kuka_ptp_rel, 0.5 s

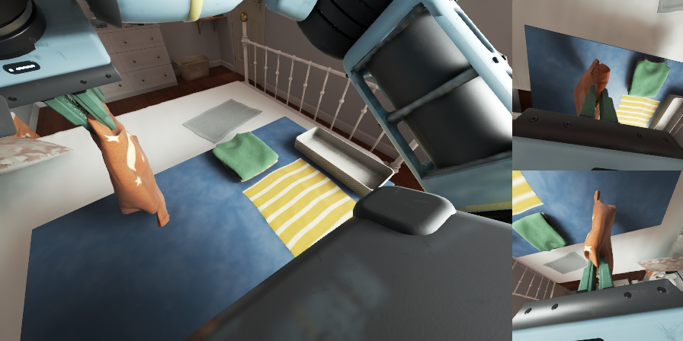R joints 149 7 -81 93 -89 99 -98, 487 36 1102, 45 -1 -89, -7 100 -4, 7. L joints 149 7 -94 56 -68 102 55, 591 47 1101, 4 -4 -100, 8 -100 4, 9. Torso joints 334. Base. Head -31 49. Camera 204 -41 1232, 56 -34 -75, -52 -85 0

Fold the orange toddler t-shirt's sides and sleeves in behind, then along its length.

R: PTP_REL {A1 -3.53, A2 -5.18, A3 1.04, A4 -2.57, A5 -3.57, A6 -7.57, A7 5.95}
R: GRIP(4.1)
L: PTP_REL {A1 0.44, A2 5.99, A3 -3.84, A4 8.08, A5 -3.67, A6 3.41, A7 -0.66}
L: GRIP(6.3)
